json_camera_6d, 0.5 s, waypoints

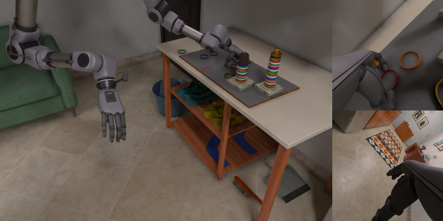R -178 62 934, -16 87 46, 49 47 -73, 96, tips 15 -12 123, 26 105 124, 5 106 125, -16 106 122, -40 102 103. L 371 -235 1456, 5 80 59, -96 20 -19, 28, tips 15 -17 108, 24 -76 109, 5 -44 71, -11 -41 63, -27 -38 57. Base. Camera 1363, -4 -80 -59
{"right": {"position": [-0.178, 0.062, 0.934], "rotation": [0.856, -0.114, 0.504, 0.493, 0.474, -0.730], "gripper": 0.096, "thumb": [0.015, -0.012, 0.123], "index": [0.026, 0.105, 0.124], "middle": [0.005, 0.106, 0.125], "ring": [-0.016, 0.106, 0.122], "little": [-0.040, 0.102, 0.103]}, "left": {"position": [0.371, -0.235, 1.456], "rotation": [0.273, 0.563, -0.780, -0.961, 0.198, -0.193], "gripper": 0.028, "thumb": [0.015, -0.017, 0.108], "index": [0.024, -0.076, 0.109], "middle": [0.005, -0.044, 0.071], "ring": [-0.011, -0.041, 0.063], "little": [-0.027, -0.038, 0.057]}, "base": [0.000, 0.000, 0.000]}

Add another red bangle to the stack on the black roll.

{"right": {"position": [-0.179, 0.062, 0.933], "rotation": [0.857, -0.118, 0.502, 0.492, 0.477, -0.728], "gripper": 0.096, "thumb": [0.015, -0.012, 0.123], "index": [0.026, 0.105, 0.124], "middle": [0.005, 0.106, 0.125], "ring": [-0.016, 0.106, 0.122], "little": [-0.040, 0.102, 0.103]}, "left": {"position": [0.366, -0.286, 1.412], "rotation": [0.273, 0.568, -0.777, -0.961, 0.193, -0.197], "gripper": 0.014, "thumb": [0.016, -0.020, 0.108], "index": [0.024, -0.072, 0.109], "middle": [0.005, -0.044, 0.067], "ring": [-0.011, -0.042, 0.060], "little": [-0.027, -0.039, 0.054]}, "base": [0.000, 0.000, 0.000]}
